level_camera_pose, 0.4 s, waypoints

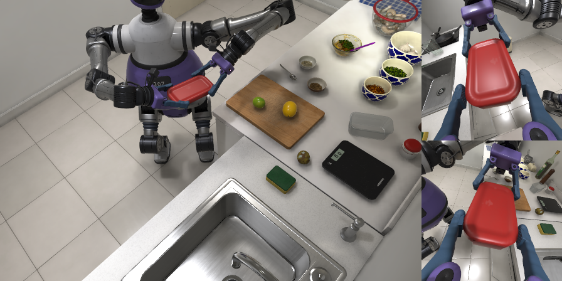R -169 832 799, 70 53 48, 57 -1 -82, 97. L -76 841 863, -73 46 -51, -57 0 82, 100. Camera 1083, -5 81 58, 100 6 0
R458708450570553548557499418097 L481710466427546449443500582100

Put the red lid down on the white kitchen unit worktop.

R458708450570553548557499418088 L481710466427546449443500582060
